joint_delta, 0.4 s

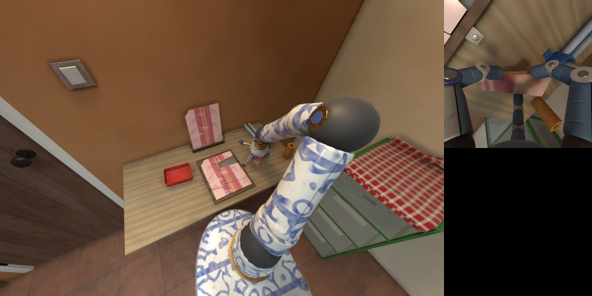R joints 68 23 44 127 -57 20 91, 454 -222 875, 34 -21 -91, 32 -89 33, 52, tips 0 -30 133, 27 12 133, -36 22 147. Torso joints 476. Base. Camera 15 126 1499, 64 -22 -74, -32 -95 0

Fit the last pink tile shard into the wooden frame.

R320557496419608648784485t500502499i498502499m512491497 B500500500
